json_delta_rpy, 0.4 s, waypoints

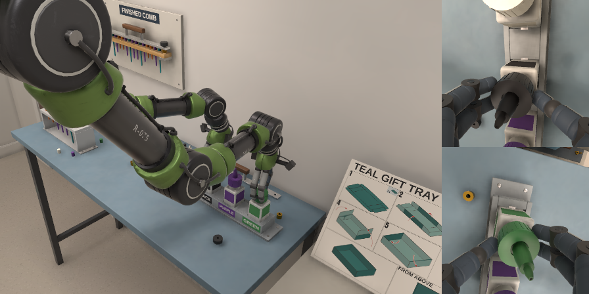R 671 -148 125, -16 -5 -99, -95 -27 17, 36, tips 0 -27 145, 12 26 146, -12 28 146. L 670 50 125, -23 3 -97, 96 -12 -23, 37, tips 0 27 144, 12 -28 147, -12 -26 146. Base. Camera -92 -639 804, 65 56 -50, 66 -75 3

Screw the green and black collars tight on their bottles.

{"right": {"position": {"x": -0.7, "y": 0.8, "z": -3.9}, "rotation": {"roll": 0.1, "pitch": 0.2, "yaw": 1.0}, "grip": 0.37, "thumb": {"thumb_x": 0.0, "thumb_y": -6.8, "thumb_z": 0.1}, "index": {"index_x": 0.0, "index_y": 6.8, "index_z": 0.1}, "middle": {"middle_x": 0.0, "middle_y": 6.5, "middle_z": 0.1}}, "left": {"position": {"x": 0.1, "y": 1.4, "z": -3.3}, "rotation": {"roll": 0.0, "pitch": 0.1, "yaw": -0.3}, "grip": 0.37, "thumb": {"thumb_x": 0.0, "thumb_y": 6.5, "thumb_z": 0.6}, "index": {"index_x": 0.0, "index_y": -6.2, "index_z": 0.2}, "middle": {"middle_x": 0.0, "middle_y": -7.4, "middle_z": 0.2}}, "base": {"forward": 0.4, "left": 0.4, "turn_left": 0.0}}
